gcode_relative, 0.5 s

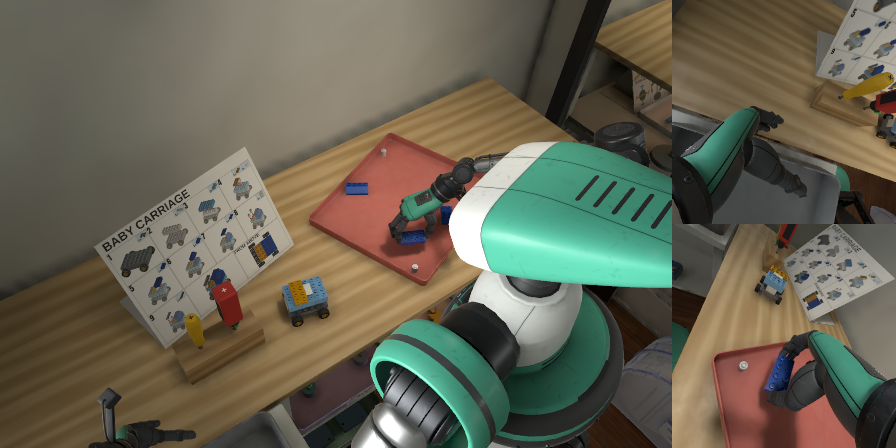R 393 -246 78, -2 8 -100, 58 81 5, 57, tips 16 10 125, 23 82 125, 6 82 125, -10 41 57, -21 40 52. L 382 479 151, -20 -74 -64, -77 -29 57, 96, tips 15 12 123, 21 -106 124, 4 -106 125, -13 -107 122, -28 -104 102. Base. Camera -112 535 1225, 45 -45 -77, -71 -70 0

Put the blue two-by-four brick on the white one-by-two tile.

T1 G91 G1 X8.9 Y40.5 Z15.6 A0.5 B-11.2 C-13.4 S42.3
T1 M100 (ring) -0.3 1.2 -0.6
T1 M100 (little) -0.5 1.3 -1.2
